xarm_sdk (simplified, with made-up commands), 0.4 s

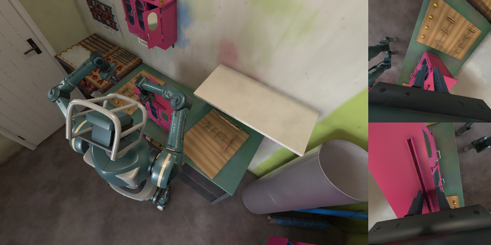R 461 88 311, 21 -7 -98, -92 32 -22, 31. L 466 340 390, 21 -11 -97, 98 -4 21, 20. Base. Camera -138 -344 1234, 48 16 -86, 36 -93 3
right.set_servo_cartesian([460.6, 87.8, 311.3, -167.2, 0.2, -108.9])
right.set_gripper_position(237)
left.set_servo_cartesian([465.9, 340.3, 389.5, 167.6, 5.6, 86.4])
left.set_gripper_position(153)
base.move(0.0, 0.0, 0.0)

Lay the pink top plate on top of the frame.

right.set_servo_cartesian([460.6, 87.8, 310.3, -167.2, 0.2, -108.9])
right.set_gripper_position(353)
left.set_servo_cartesian([465.7, 340.3, 389.7, 167.6, 5.6, 86.4])
base.move(0.1, 0.1, 0.0)
